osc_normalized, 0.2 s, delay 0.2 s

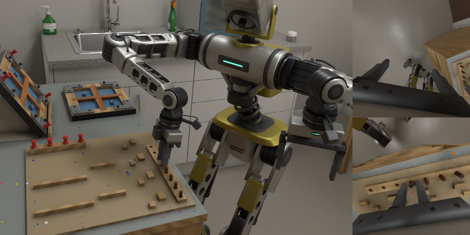R 367 -52 45, 12 -6 -99, 45 90 0, 24. L 330 370 204, 0 0 -100, 42 -91 0, 110. Base. Camera 1069 597 671, -68 -58 -45, -67 74 6

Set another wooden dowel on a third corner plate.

[0.000, 0.000, 0.000, 0.000, 0.000, 0.000, 0.99, 0.000, 0.000, 0.000, 0.000, 0.000, 0.000, -1.00, 0.000, 0.000, 0.000]
